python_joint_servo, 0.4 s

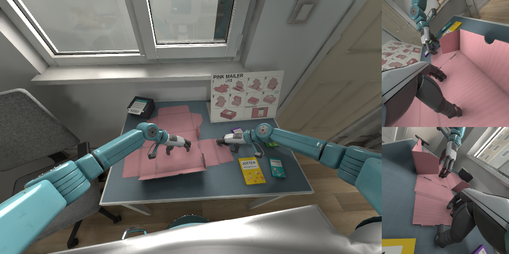R joints 40 49 -67 74 113 -33 -69, 452 -242 1, 0 16 -99, 52 84 14, 29, tips 14 16 107, 16 76 108, 6 44 74. L joints 50 14 -69 65 75 -49 -52, 467 4 17, 2 0 -100, -10 100 0, 83, tips 15 2 124, 21 -96 126, 5 -96 125. Torso joints 326. Base. Camera 133 -11 654, 60 -9 -80, -15 -99 0
right.servo_j([0.698, 0.847, -1.176, 1.290, 1.966, -0.575, -1.211])
right.gripper.move(0.029)
right.move_thumb(0.014, 0.016, 0.107)
right.move_index(0.016, 0.076, 0.108)
right.move_middle(0.006, 0.044, 0.074)
left.servo_j([0.867, 0.251, -1.205, 1.126, 1.307, -0.847, -0.899])
left.gripper.move(0.083)
left.move_thumb(0.015, 0.002, 0.124)
left.move_index(0.021, -0.096, 0.126)
left.move_middle(0.005, -0.096, 0.125)
torso.move(0.326)
base.move(0.000, 0.000, 0.000)

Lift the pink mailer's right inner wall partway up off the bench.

right.servo_j([0.564, 0.731, -0.905, 1.034, 2.299, -0.858, -1.596])
right.gripper.move(0.026)
right.move_thumb(0.017, 0.019, 0.106)
right.move_index(0.016, 0.076, 0.107)
left.servo_j([0.873, 0.229, -1.224, 1.083, 1.296, -0.869, -0.900])
left.move_index(0.022, -0.095, 0.126)
left.move_middle(0.007, -0.097, 0.128)
